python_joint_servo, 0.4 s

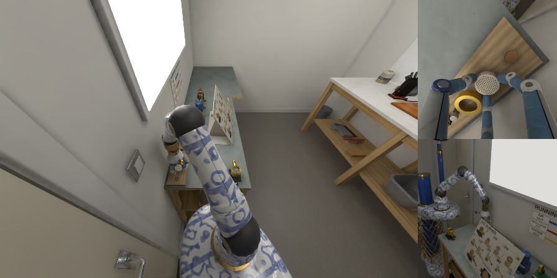R joints -12 41 0 103 1 37 -65, 520 91 35, 0 0 -100, 24 97 0, 42, tips 0 -30 147, 25 14 147, -25 14 147. Torso joints 583. Base. Camera 14 117 759, 64 -29 -71, -42 -91 0
arm.servo_j([-0.201, 0.711, -0.007, 1.793, 0.009, 0.640, -1.142])
arm.gripper.move(0.042)
arm.move_thumb(0.000, -0.030, 0.147)
arm.move_index(0.025, 0.014, 0.147)
arm.move_middle(-0.025, 0.014, 0.147)
torso.move(0.583)
base.move(0.000, 0.000, 0.000)

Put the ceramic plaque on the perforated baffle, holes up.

arm.servo_j([-0.202, 0.706, -0.007, 1.793, 0.009, 0.645, -1.141])
arm.gripper.move(0.026)
arm.move_thumb(0.000, -0.016, 0.142)
arm.move_index(0.008, 0.004, 0.139)
arm.move_middle(-0.007, 0.004, 0.139)
